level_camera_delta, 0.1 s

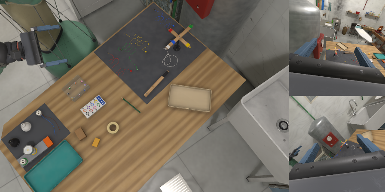R -312 779 442, 96 12 25, 18 43 -88, 110. L -49 791 1109, 58 11 -81, -81 3 -58, 110. Camera 1305, -1 95 30, 100 1 0

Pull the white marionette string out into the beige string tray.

R500479500500500500500 L500478500500500500500
